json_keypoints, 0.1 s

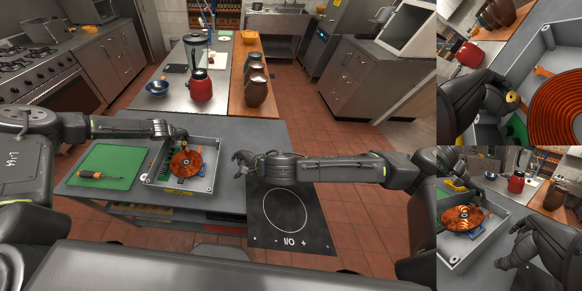R 402 -24 153, -6 43 -90, 99 16 1, 40, tips 12 3 105, 13 75 105, 5 36 62, -8 34 56, -17 33 50. L 566 224 61, -1 1 -100, -95 31 1, 17, tips 14 -26 104, 20 -56 105, 4 -54 105, -8 -35 47, -18 -35 43. Base. Head 6 52. Camera 128 9 622, 62 6 -78, 10 -99 0
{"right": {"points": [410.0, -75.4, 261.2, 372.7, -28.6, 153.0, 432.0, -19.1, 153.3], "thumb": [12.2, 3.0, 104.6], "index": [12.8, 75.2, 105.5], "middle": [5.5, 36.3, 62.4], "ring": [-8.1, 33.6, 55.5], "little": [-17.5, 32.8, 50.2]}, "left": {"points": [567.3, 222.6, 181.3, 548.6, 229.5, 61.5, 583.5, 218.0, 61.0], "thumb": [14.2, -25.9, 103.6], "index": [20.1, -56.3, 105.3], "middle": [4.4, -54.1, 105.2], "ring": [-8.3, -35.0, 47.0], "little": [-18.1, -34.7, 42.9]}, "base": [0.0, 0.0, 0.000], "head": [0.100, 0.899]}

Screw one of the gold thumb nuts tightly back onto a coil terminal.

{"right": {"points": [410.5, -75.6, 261.0, 373.3, -28.8, 152.8, 432.4, -19.3, 153.1], "thumb": [12.4, 3.6, 104.2], "index": [12.8, 75.4, 105.5], "middle": [5.5, 36.3, 61.9], "ring": [-8.5, 33.6, 55.3], "little": [-17.2, 32.8, 50.3]}, "left": {"points": [568.8, 223.1, 180.3, 559.8, 230.1, 60.4, 576.9, 216.7, 60.3], "thumb": [13.2, -42.6, 97.6], "index": [18.3, -43.8, 101.5], "middle": [4.6, -44.9, 100.8], "ring": [-8.9, -35.5, 46.5], "little": [-17.7, -34.0, 43.7]}, "base": [0.0, 0.1, 0.000]}
